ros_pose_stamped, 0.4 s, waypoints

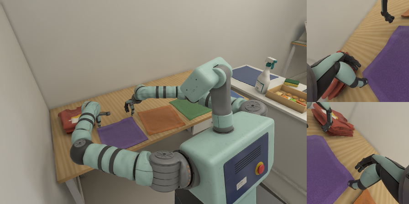R 709 80 845, -2 14 -99, 98 18 0, 36, tips 13 15 104, 18 64 105, 3 64 105. L 718 279 843, 0 0 -100, -97 25 0, 36, tips 13 -15 104, 18 -64 105, 3 -64 105. Base. Camera -162 439 1523, 71 -44 -55, -55 -83 -4
right_pose: {position: {x: 0.7086, y: 0.0800, z: 0.8445}, orientation: {x: -0.640, y: -0.765, z: -0.047, w: 0.053}}
right_gripper: {position: 0.0363}
right_thumb: {thumb_x: 0.0128, thumb_y: 0.0150, thumb_z: 0.1044}
right_index: {index_x: 0.0177, index_y: 0.0639, index_z: 0.1051}
right_middle: {middle_x: 0.0033, middle_y: 0.0638, middle_z: 0.1050}
left_pose: {position: {x: 0.7179, y: 0.2790, z: 0.8433}, orientation: {x: -0.614, y: 0.789, z: -0.001, w: 0.000}}
left_gripper: {position: 0.0360}
left_thumb: {thumb_x: 0.0128, thumb_y: -0.0150, thumb_z: 0.1044}
left_index: {index_x: 0.0179, index_y: -0.0637, index_z: 0.1054}
left_middle: {middle_x: 0.0034, middle_y: -0.0635, middle_z: 0.1053}
base: {forward: 0.0000, left: 0.0000, turn_left: 0.000}

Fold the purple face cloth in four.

right_pose: {position: {x: 0.7092, y: 0.0838, z: 0.8213}, orientation: {x: -0.670, y: -0.737, z: -0.062, w: 0.059}}
right_gripper: {position: 0.0282}
right_thumb: {thumb_x: 0.0128, thumb_y: 0.0188, thumb_z: 0.1039}
right_index: {index_x: 0.0177, index_y: 0.0612, index_z: 0.1051}
right_middle: {middle_x: 0.0033, middle_y: 0.0622, middle_z: 0.1050}
left_pose: {position: {x: 0.7259, y: 0.2820, z: 0.8207}, orientation: {x: -0.639, y: 0.769, z: -0.009, w: 0.001}}
left_gripper: {position: 0.0332}
left_thumb: {thumb_x: 0.0127, thumb_y: -0.0155, thumb_z: 0.1044}
left_index: {index_x: 0.0179, index_y: -0.0635, index_z: 0.1054}
left_middle: {middle_x: 0.0034, middle_y: -0.0625, middle_z: 0.1053}
